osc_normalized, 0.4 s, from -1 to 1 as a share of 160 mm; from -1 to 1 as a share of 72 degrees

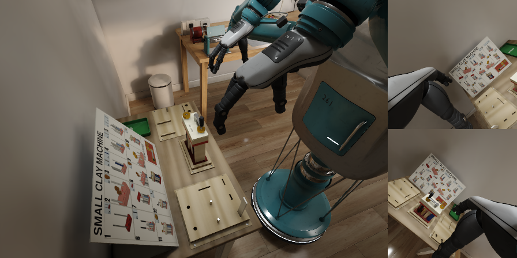R 429 -227 342, 0 0 -100, 100 0 0, 96, tips 15 -12 123, 21 106 124, 4 106 125. L 558 106 443, 0 0 -100, -100 0 0, 96, tips 15 12 123, 21 -106 124, 4 -106 125. Base. Camera 720 310 667, -19 -66 -72, -95 31 -3

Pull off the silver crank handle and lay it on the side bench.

[0.000, 0.000, 0.000, 0.000, 0.000, 0.000, -1.00, 0.000, 0.000, 0.000, 0.000, 0.000, 0.000, 0.000, 0.000, 0.000, 0.000, 0.000, 0.000, 0.000, 0.000, 0.000, -1.00, 0.000, 0.000, 0.000, 0.000, 0.000, 0.000, 0.000, 0.000, 0.000, 0.421, -0.307, 0.030]
